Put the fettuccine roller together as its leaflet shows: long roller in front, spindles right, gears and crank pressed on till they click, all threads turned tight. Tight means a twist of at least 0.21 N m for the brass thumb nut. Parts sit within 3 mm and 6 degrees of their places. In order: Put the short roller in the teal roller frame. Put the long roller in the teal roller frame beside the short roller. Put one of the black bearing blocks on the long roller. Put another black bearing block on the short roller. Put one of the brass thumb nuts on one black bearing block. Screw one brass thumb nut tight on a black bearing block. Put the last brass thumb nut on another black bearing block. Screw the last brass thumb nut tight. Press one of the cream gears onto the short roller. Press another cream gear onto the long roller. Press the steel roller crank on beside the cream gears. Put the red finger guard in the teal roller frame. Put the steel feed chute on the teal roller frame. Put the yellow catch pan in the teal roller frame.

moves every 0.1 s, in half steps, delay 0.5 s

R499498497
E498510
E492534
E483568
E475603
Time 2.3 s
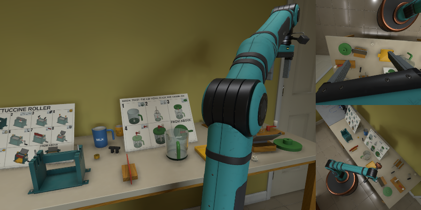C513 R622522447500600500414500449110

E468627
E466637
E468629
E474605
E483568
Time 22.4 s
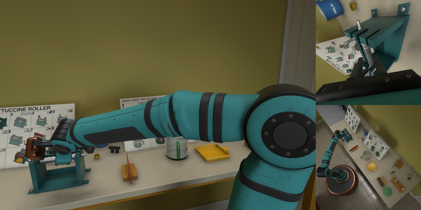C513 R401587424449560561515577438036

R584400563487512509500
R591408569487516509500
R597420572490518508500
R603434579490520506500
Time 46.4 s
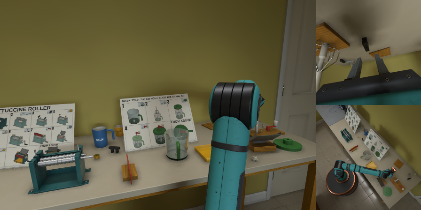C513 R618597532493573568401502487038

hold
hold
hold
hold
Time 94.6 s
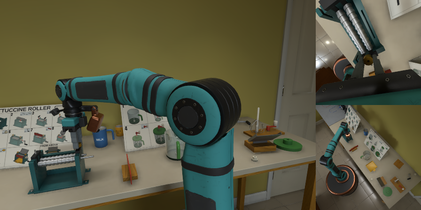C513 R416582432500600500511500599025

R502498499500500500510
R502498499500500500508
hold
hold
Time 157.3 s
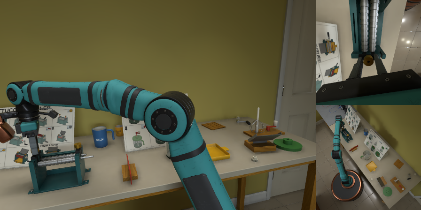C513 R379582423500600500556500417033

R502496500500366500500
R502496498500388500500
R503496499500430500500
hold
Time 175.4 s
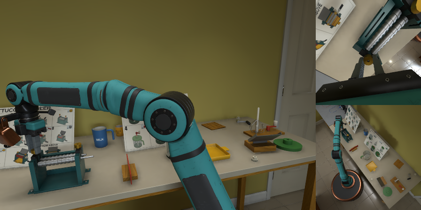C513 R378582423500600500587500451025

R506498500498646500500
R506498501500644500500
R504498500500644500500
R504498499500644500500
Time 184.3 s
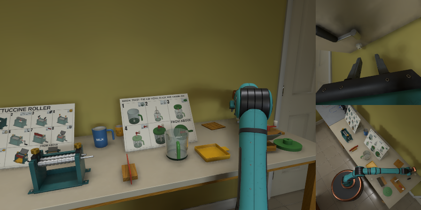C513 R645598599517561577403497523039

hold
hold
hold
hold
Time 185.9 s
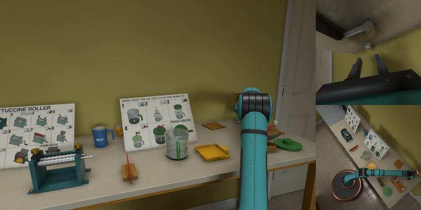C513 R655603605519560577403500524039

R501512510
R502530524
R504542534
R505542536
R505530528
R503520520
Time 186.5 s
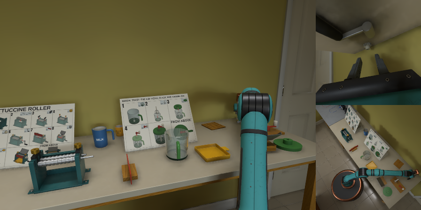C513 R655603605519560577403500524039

R502510510
hold
hold
hold
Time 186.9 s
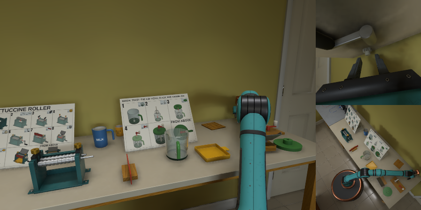C513 R655610611519561577403500524039

R500496498500500500461
hold
hold
hold
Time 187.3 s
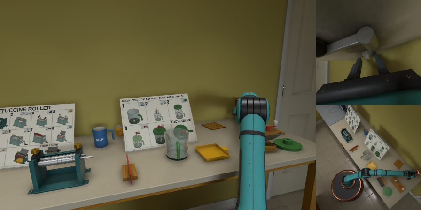C513 R656612613519560577403500524039

R500488498
R500474498
R499458496
R499450496
R499458496
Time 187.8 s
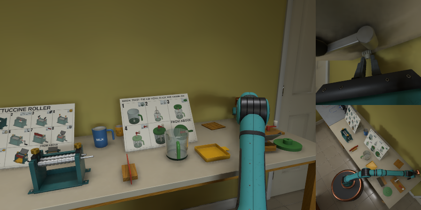C513 R656612613519560577403500524016

hold
hold
R500494498
hold
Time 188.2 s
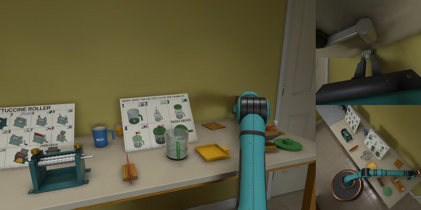C513 R656609613519560577403500524016

hold
R479482483502500501500
R459468467503502503500
R430446445502502508500
R414434431501504510500
R404430424501502512500
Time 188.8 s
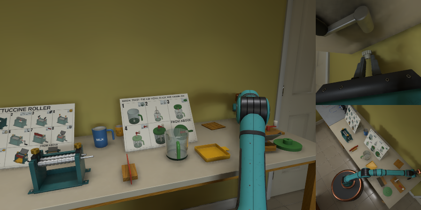C513 R656605613519560577403500524016

R399428423501502512500
R398428422501502512500
R400428422502504514500
R399426422502504514500
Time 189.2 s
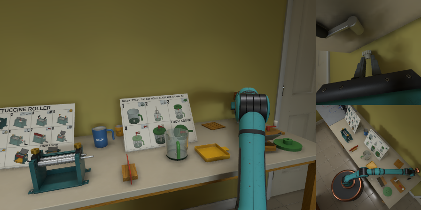C513 R649600608519560578403497525016

R401426422502504514500
R398426424501502512500
R397428422502504512500
R399426422502504512500
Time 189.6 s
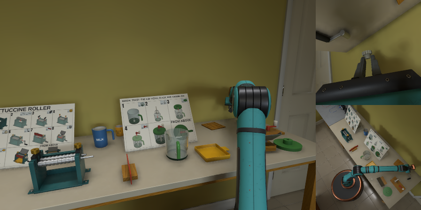C513 R632588595516560578404490527016

R398428421502504512500
R399428421502502514500
R398432420501502515500
R394438417499504517500
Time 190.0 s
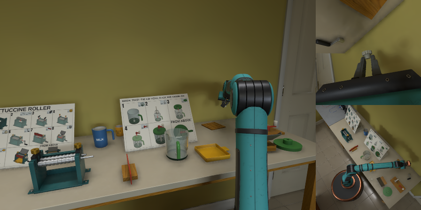C513 R615577583513560579406483529016

R391446416498504520500
R387454414499504522500
R386462414498504524500
R386472412497506527500
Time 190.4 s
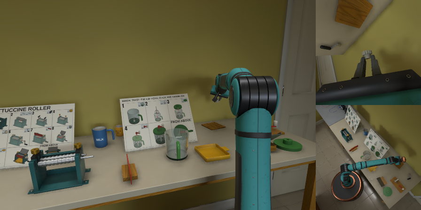C513 R596564568510560579408475531016

R384478412494506528500
R383486409493506531500
R382492409492506532500
R381498409493506532500
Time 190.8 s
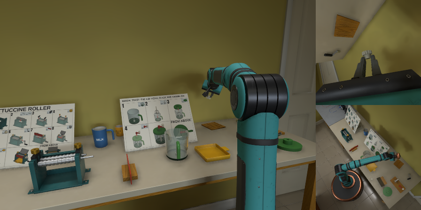C513 R578556555505561579413464534016

R380500410492506533500
R380500409493504533500
R380500409492504534500
R382498410493506535500
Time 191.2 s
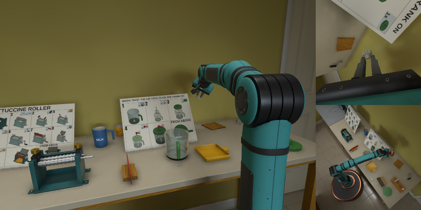C513 R561554542499564577420453538016

R380500411491506534500
R380502411491506533500
R382506410489504531500
R381512409486504530500
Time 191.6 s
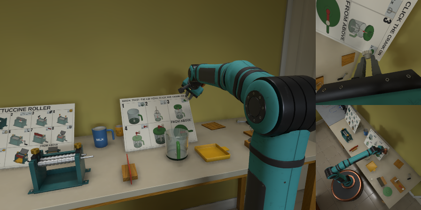C513 R539554525489566574433439543016

R383518409482504528500
R383528411479502527500
R385534410475502526500
R386540412472500523500
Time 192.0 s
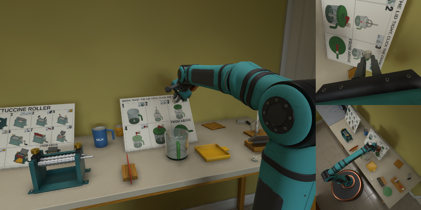C513 R522554513480566573446431548016

R388546409468500522500
R389554413467498519500
R391558412465498517500
R392560412464496518500
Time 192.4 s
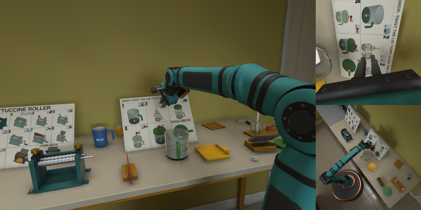C513 R500559496470569566460429557016

R391562411462496516500
R392560411463496517500
R391560410461496517500
R392558412462496518500
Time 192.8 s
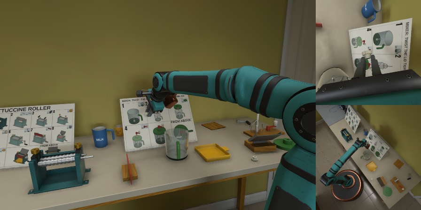C513 R484566483463575555467435568016

R392558413463496517500
R393558414463496518500
R394556414464496516500
R399554417464498517500
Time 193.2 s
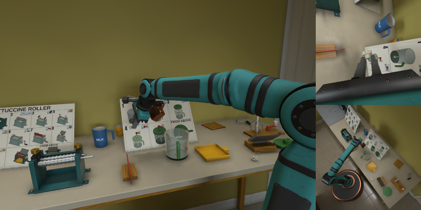C513 R463577467455582536472449581016

R409548425467498514500
R424540436472498513500
R439532449479498511500
R455520464485498509500
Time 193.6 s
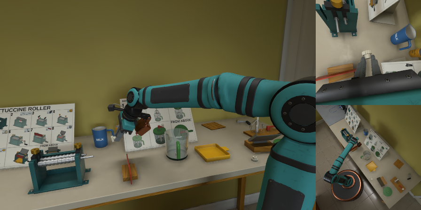C513 R448586454448583520475463589016

R471512476490498506500
R484506488
hold
hold
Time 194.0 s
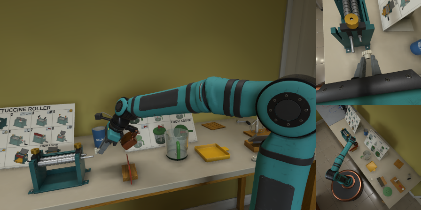C513 R432595441441580504477479595016

hold
hold
hold
hold
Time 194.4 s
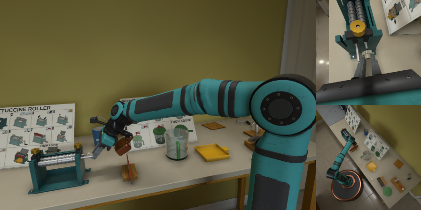C513 R428597438439579500477482596016

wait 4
R504498501
hold
hold
hold
R502498499
hold
hold
R500492500
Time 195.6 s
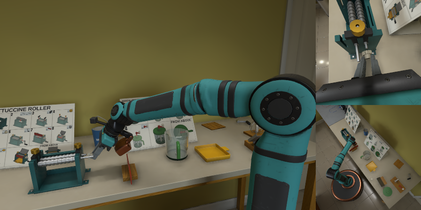C513 R428597439439579500476482596016

R498486500498500501500
R492484498
R488486497
R486492497
R489496495
R493498496
hold
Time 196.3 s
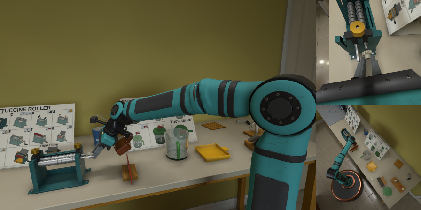C513 R427596439438579499477483596016

hold
hold
hold
R495498497
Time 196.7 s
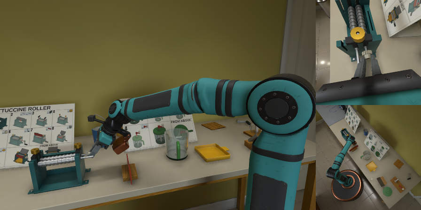C513 R425595438438579499477483596016

R489498495
R485498494
R486498497
R488498497
hold
R495498497
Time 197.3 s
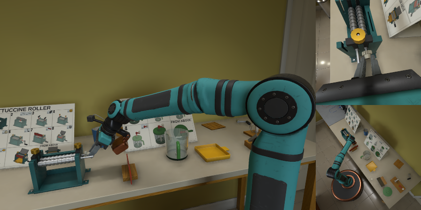C513 R424595438438579499477483596016

hold
hold
R500498498
R506498499
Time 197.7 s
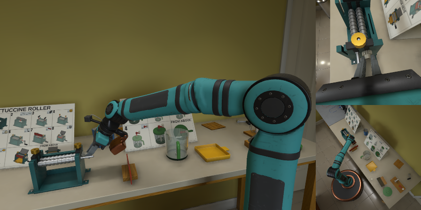C513 R422595438439579499477483596016

R508498500
R510498500
R510498500
R508498500
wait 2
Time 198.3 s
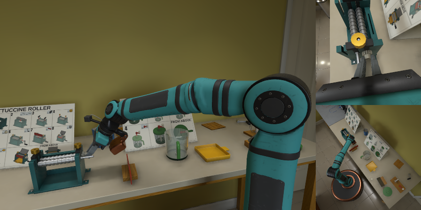C513 R422595438438579499477483596016

R504498499
R502498499500500498510
R502498499500500498508
R504494499
R517478498
R531460499
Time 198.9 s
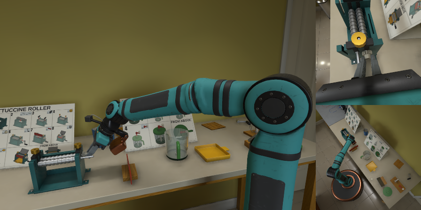C513 R423595438438578499477483596016

R541448500
R539448499
R529464499
hold
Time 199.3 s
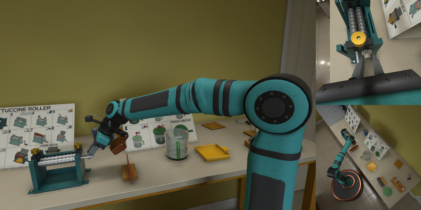C513 R423595438439579499477483596024

hold
hold
R530492503505502497514
R562486507510504494500
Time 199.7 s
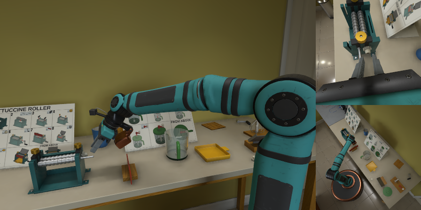C513 R429587438438579499477483596024

R602476511517506488500
R629472513522508485500
R642470515525508481500
R650470517525510481500
R650472518523510479500
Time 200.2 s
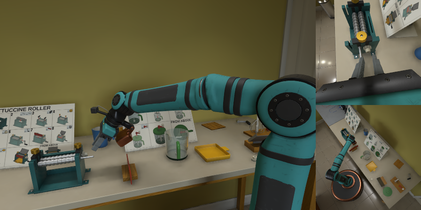C513 R430586438439579499477483596030

R652474518524510477500
R652478517523510472500
R654480516521510470500
R654482516520510468500
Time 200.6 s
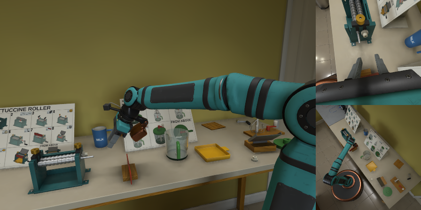C513 R449582440445583510479474594038

R656486516518510467500
R657490515517510463500
R659494515514510460500
R660498512513510458500
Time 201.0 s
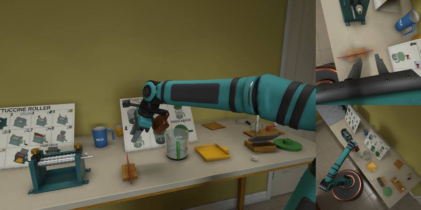C513 R474578443456586524479464591038

R660502513510512455500
R659508513509512455500
R659514513506512454500
R658522512503512453500
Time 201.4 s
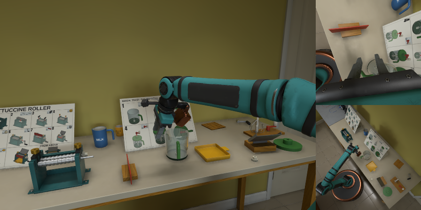C513 R499576446473590535477459588038

R657528510499512451500
R654538508496512450500
R652544507495512449500
R649554507493514449500
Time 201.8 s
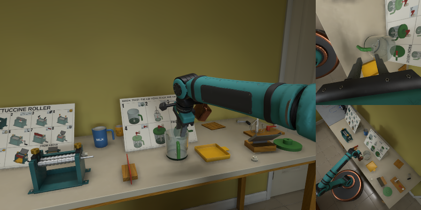C513 R526576448497591542472459587038

R645558506491514450500
R640562507489514449500
R637562505486514450500
R628560505487512453500
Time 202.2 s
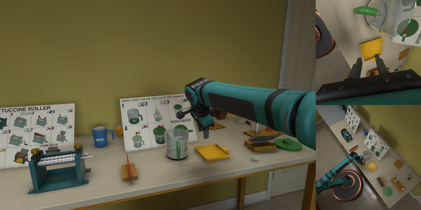C513 R551581450523588542468466589038

R618554503489512458500
R600544504491510463500
R582534501493508470500
R558524501494506477500
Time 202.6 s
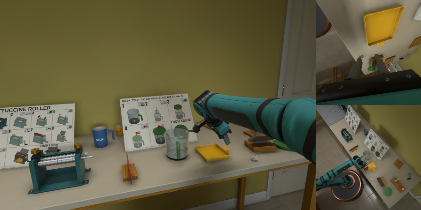C513 R576590451549580535467480592038

R539516501496504484500
R521508500
hold
hold
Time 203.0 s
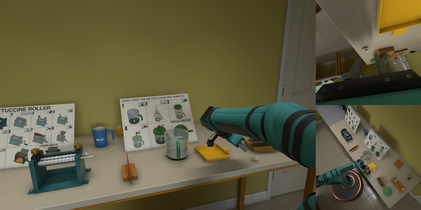C513 R597600452570566525471495596038

hold
hold
hold
hold
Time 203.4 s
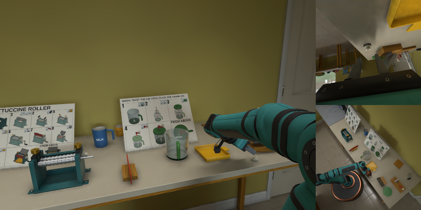C513 R604603452576561522473500596038

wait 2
R513516506
R528532512
R537542515
R536540512
R529532508
R522524504
hold
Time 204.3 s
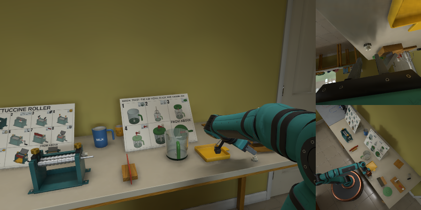C513 R605605453577560522473500596038

hold
hold
R501498498500500500462
hold
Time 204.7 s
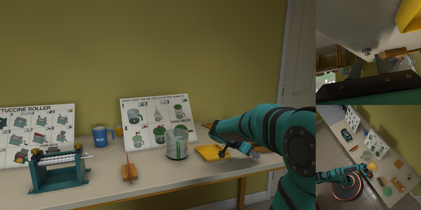C513 R610611455577561522473500596038

hold
hold
R501496498
R501482498
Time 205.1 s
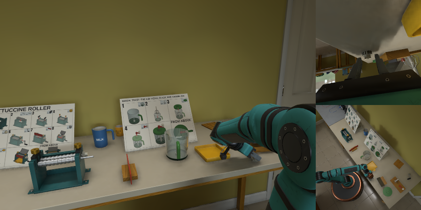C513 R611612455577561522473500596038

R501468498
R501456498
R501458498
R502470499
hold
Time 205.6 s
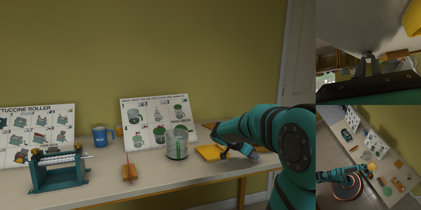C513 R611612455577561522473500596016

hold
R500498500501500498500
hold
hold
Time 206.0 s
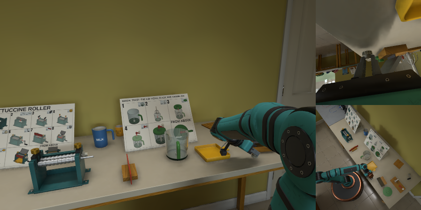C513 R611607455576561522473500596016

R501498498
hold
hold
hold
